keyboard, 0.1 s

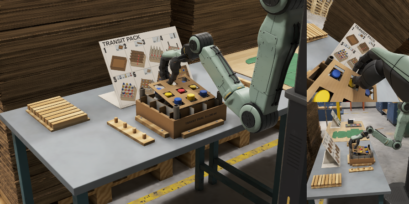R 47 632 1714, -16 96 23, -52 -28 81, 13, tips 19 38 149, 31 69 151, 8 71 150, -13 52 67. Base. Camera 780, -1 39 92, 100 2 0

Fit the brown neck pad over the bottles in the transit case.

> thumb 0 -1 0 index 0 1 0 middle 0 1 0
